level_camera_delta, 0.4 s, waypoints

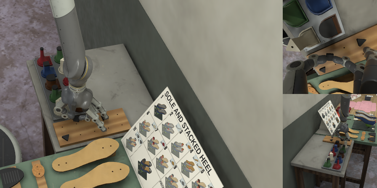R -82 1392 1101, 0 100 -1, 99 -1 -11, 15, tips 0 -21 158, 30 107 169, 0 18 160, -30 109 169. Base. Camera 1437, 9 74 67, 99 -12 0

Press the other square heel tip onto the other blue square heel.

R488444566501474501485t500505498i500488507m500493497r500496503
